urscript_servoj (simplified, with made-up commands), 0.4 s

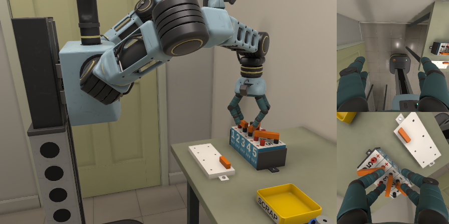R joints -41 133 40 101 -61 75 79, 480 -268 128, 2 1 -100, -73 68 -1, 33, tips 19 -25 131, 19 25 131, -19 25 131, -19 -24 131. L joints 130 4 -118 27 -50 115 -68, 549 152 361, 0 0 -100, 0 -100 0, 112, tips 19 66 131, 19 -66 131, -19 -66 131, -19 66 131. Torso joints 583. Base. Camera 55 -945 434, 24 91 -34, 96 -26 -2
right: servoj([-0.7086, 2.3257, 0.6942, 1.7624, -1.0564, 1.3073, 1.3813])
right: rq_move(179)
right: set_thumb([0.019, -0.025, 0.131])
right: set_index([0.019, 0.025, 0.131])
right: set_middle([-0.019, 0.025, 0.131])
right: set_ring([-0.019, -0.024, 0.131])
left: servoj([2.2678, 0.0703, -2.0638, 0.4672, -0.8798, 2.0099, -1.1936])
left: rq_move(0)
left: set_thumb([0.019, 0.066, 0.131])
left: set_index([0.019, -0.066, 0.131])
left: set_middle([-0.019, -0.066, 0.131])
left: set_ring([-0.019, 0.066, 0.131])
set_torso([0.583])
set_base([0.000, 0.000, 0.0000])

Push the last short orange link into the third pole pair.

right: servoj([-0.6008, 2.0945, 0.6557, 1.9784, -1.1822, 1.3901, 1.1038])
right: rq_move(178)
right: set_ring([-0.019, -0.025, 0.131])
left: servoj([2.2679, 0.0740, -2.0638, 0.4757, -0.8797, 2.0055, -1.1904])
set_base([0.000, 0.000, 0.0001])
